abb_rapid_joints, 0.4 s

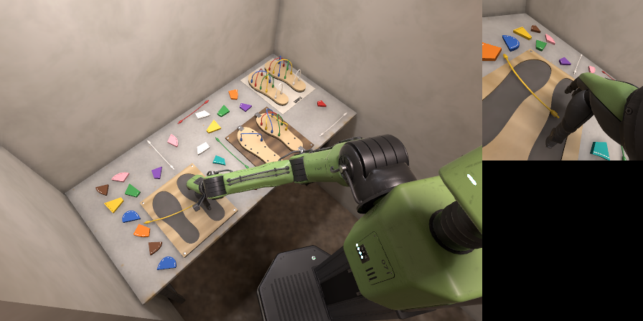R joints -1 28 90 -71 65, 442 -404 50, -1 10 -100, 51 -85 -9, 71, tips 16 -12 123, 15 105 124, 6 44 74, -10 40 66. Torso joints 844. Base. Camera 393 54 1105, -12 -48 -87, -97 22 1
MoveAbsJ [-1.1,27.5,89.9,-71.3,64.8], vmax, fine, tool0;
g_MoveTo 70.9;
Set_thumb [15.5,-11.6,123.2];
Set_index [15.2,105.0,123.9];
Set_middle [6.1,43.6,74.1];
Set_ring [-10.0,40.2,65.9];
Set_torso [843.7];
Set_base [0.0,0.0,0.0];

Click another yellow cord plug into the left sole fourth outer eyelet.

MoveAbsJ [-2.7,29.1,92.4,-74.0,67.5], vmax, fine, tool0;
g_MoveTo 60.0;
Set_thumb [15.3,0.5,123.8];
Set_index [15.2,97.7,124.9];
Set_middle [6.0,43.6,74.2];
Set_ring [-10.0,40.2,66.0];
